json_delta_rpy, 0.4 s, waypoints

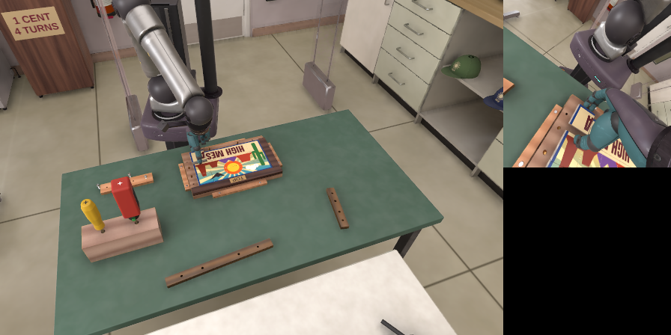R 323 130 888, 17 5 -98, -94 -29 -18, 58, tips 15 10 125, 24 84 126, 7 83 125, -10 40 63, -22 40 57. Base. Camera 1136 291 1675, -69 1 -73, 2 100 0

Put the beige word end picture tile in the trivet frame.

{"arm": {"position": {"x": 13.4, "y": 4.7, "z": 0.4}, "rotation": {"roll": 0.2, "pitch": -0.5, "yaw": 0.1}, "thumb": {"thumb_x": -0.7, "thumb_y": 0.2, "thumb_z": 0.0}, "index": {"index_x": 0.0, "index_y": -0.4, "index_z": 0.0}, "middle": {"middle_x": 0.0, "middle_y": -0.1, "middle_z": 0.0}, "ring": {"ring_x": 0.0, "ring_y": -0.1, "ring_z": 2.6}, "little": {"little_x": 1.1, "little_y": -0.2, "little_z": 2.0}}, "base": {"forward": 0.0, "left": 0.2, "turn_left": 0.0}}
